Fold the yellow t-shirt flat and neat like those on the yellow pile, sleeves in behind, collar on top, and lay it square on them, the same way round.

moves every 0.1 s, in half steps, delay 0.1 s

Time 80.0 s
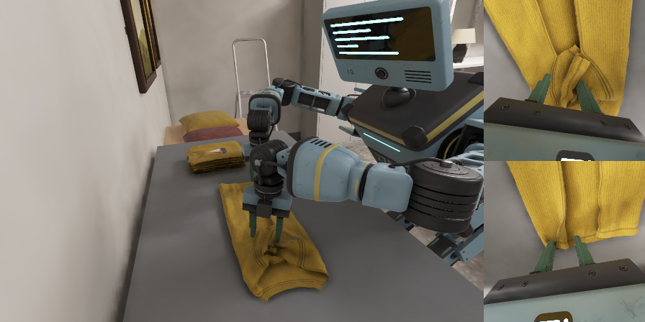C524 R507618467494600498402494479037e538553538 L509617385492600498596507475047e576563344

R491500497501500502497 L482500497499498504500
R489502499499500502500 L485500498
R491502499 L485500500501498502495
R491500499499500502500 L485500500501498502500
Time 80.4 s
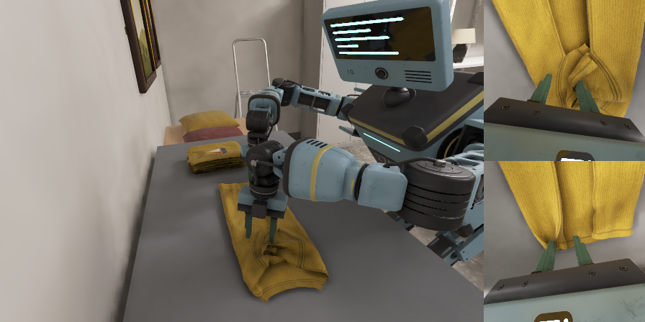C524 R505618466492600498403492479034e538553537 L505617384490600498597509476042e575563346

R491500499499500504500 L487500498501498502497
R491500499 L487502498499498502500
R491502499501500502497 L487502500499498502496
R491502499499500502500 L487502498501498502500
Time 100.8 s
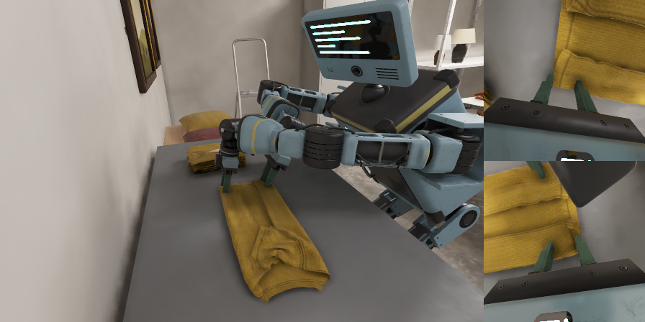C524 R512620464454588490479500598040e526555543 L478621456480598496521500402041e549567412

R501506496500500500490 L501506496491500499490
R500506494 L500506494493500498500
R500506494499500498495 L500506494498500499495
R500506494 L500506492
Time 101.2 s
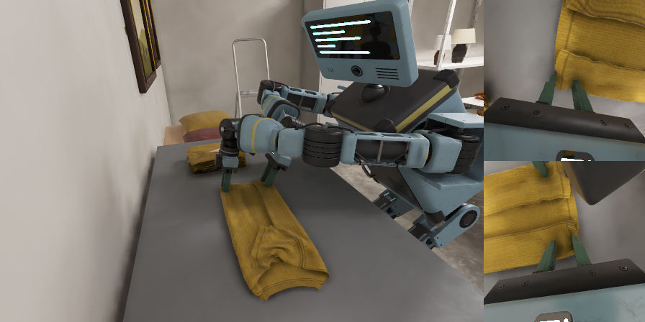C524 R513620463454588490479500598026e526555542 L478621455480598492521496402026e549567413

R500506494499500498495 L500506492499500498495
R502506493 L500506494
R502506493500500500495 L500506494500500500494
R500506494 L501506491
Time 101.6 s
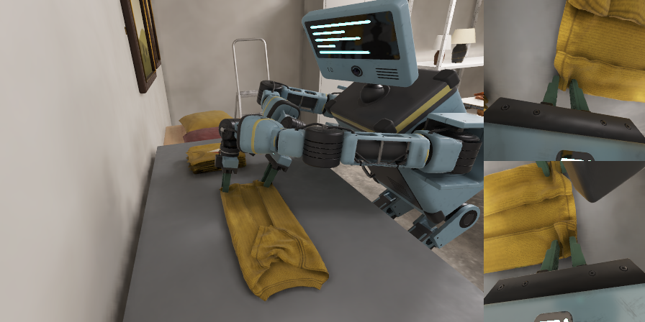C524 R513620462454588490479500598016e526555541 L478621454480598492521496402016e549567412

R500506494500498500494 L501506491498500501495
R500506494 L500506494
R502506493499500498496 L500506494499500498496
R501506491 L500506492
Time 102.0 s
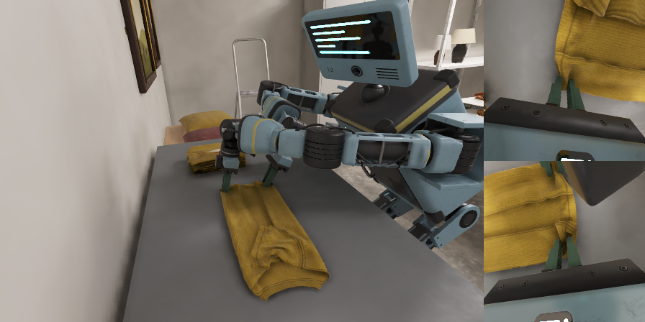C524 R513620461453588490479500598007e525555540 L478621453480598491521496402008e549567410

R500506492 L500506492
L500506494
R499506498
R499506498500500500496
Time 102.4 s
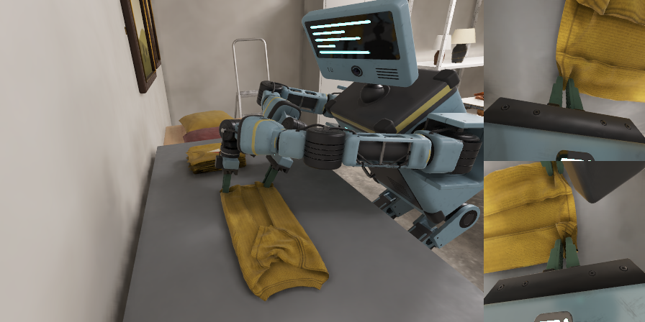C524 R513620460454588490479500598007e525555539 L478621452481598491521496402008e549567410

hold
hold
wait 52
R501496498 L501494496500500500500
R501484496 L500482494
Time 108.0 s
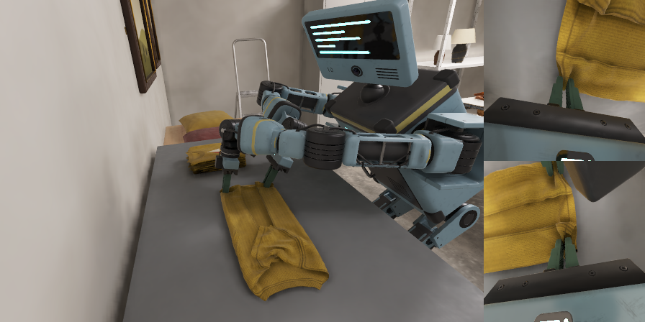C524 R513619460454588490479500598006e525555539 L479620452481598491521496402008e549567409

R501476496 L500474494502500501500
R501472498 L501472496
R501474496 L501474496502500499500
R501474496 L501476496e503482497
